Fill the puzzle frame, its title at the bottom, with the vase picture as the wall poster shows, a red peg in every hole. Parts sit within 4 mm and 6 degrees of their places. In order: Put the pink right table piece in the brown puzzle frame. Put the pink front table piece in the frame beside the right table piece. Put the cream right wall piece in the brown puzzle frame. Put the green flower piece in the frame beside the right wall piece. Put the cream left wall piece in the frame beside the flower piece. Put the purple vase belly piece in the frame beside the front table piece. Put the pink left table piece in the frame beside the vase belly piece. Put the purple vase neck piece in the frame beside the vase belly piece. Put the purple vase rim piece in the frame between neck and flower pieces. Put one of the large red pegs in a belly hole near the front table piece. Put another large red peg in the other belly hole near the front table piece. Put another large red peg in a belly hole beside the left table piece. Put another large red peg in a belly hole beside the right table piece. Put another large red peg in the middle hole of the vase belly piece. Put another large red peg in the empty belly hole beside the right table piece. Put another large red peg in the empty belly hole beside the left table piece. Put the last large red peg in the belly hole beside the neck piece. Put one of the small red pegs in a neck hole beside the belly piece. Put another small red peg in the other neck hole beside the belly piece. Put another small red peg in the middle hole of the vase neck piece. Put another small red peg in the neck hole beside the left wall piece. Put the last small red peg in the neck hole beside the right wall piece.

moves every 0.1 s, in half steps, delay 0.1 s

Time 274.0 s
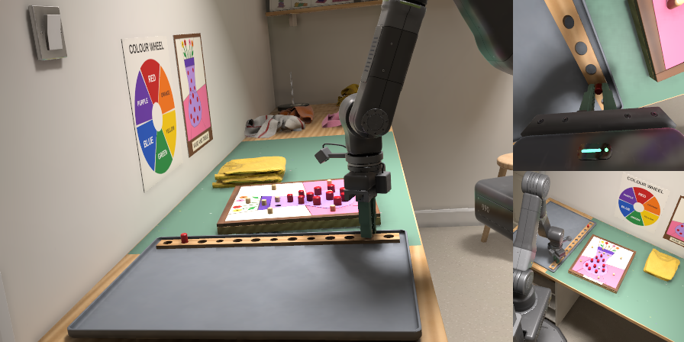C513 R544603526500600499548501588013e565455511

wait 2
R502492500
R502484500
R502470500
R499456504
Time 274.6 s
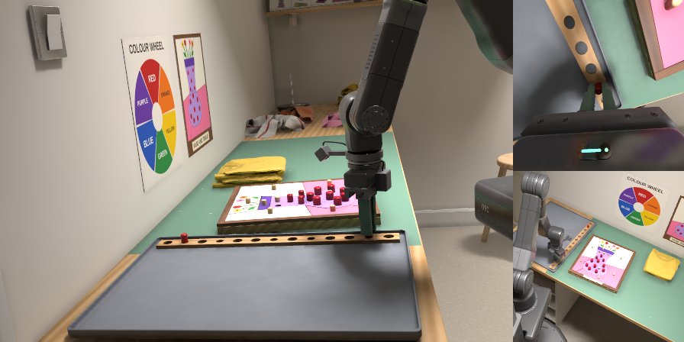C513 R544602526500600499548501588013e566454511

R487440519500502500500
R475432538500506500500
R457444560500508498500
R442466579502510500500
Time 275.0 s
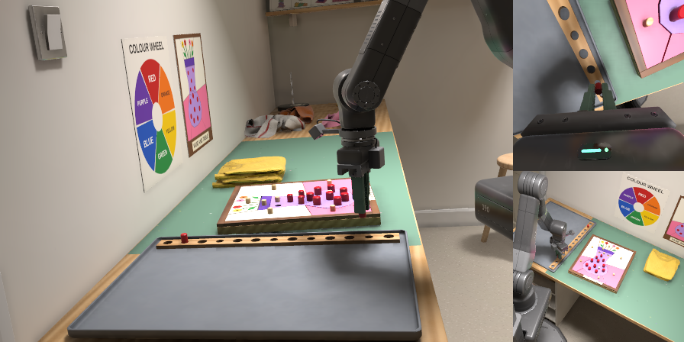C513 R541590530499600499550501587013e577447515

R434486589502510500500
R432494589500512500500
R432498589500512500500
R434500591502510502500
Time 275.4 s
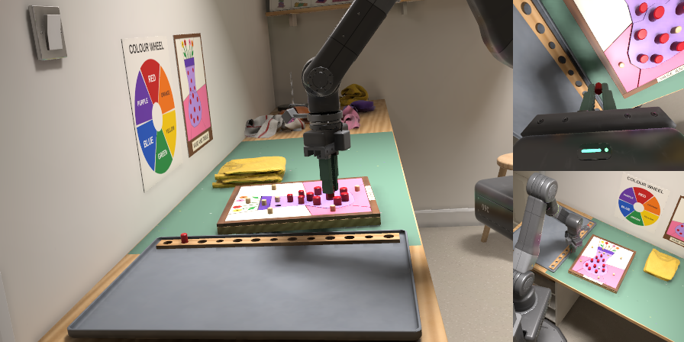C513 R527585548500600499557501582013e573450525

R434500591502510502500
R434500589502512500500
R434504587500512500500
R439512582500510502500
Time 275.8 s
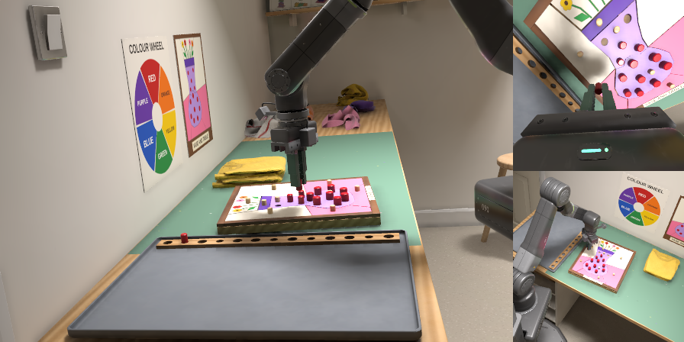C513 R512585567501600500563500578013e565457535

R458530557500508502500
R478542531
R492542510
R500532502
